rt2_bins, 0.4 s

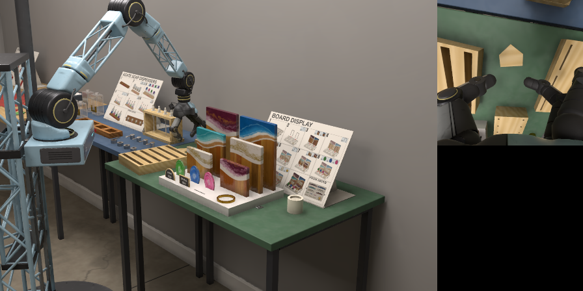R 567 509 75, 3 2 -100, 78 63 4, 54, tips 0 -40 165, 30 124 157, 0 37 165, -30 124 157. Base. Camera 459 -2060 812, 10 95 -29, 99 -10 0

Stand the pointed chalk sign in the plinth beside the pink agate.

0 123 135 123 128 130 135 170 128 128 127 128 128 128 128 127 127 128 128 128 128 128 128
